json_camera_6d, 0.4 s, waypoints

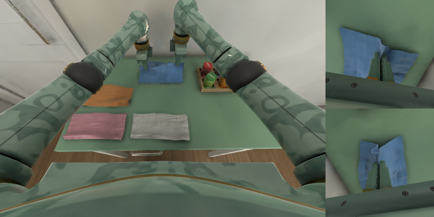R 77 -234 560, 0 43 90, -2 90 -43, 3. L -94 -229 604, 0 44 90, 3 -90 44, 2. Base. Head 0 62. Camera 1284, 0 -47 -88
{"right": {"position": [0.077, -0.234, 0.560], "rotation": [1.000, 0.012, -0.011, -0.015, 0.903, -0.430], "gripper": 0.003}, "left": {"position": [-0.094, -0.229, 0.604], "rotation": [-0.999, -0.030, 0.015, 0.034, -0.897, 0.441], "gripper": 0.002}, "base": [0.000, 0.000, 0.000], "head": [-0.001, 1.081]}

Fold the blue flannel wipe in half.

{"right": {"position": [0.078, -0.234, 0.550], "rotation": [1.000, 0.015, -0.012, -0.019, 0.912, -0.410], "gripper": 0.002}, "left": {"position": [-0.097, -0.235, 0.572], "rotation": [-1.000, -0.010, 0.004, 0.011, -0.912, 0.411], "gripper": 0.000}, "base": [0.000, 0.000, 0.000], "head": [0.000, 1.080]}
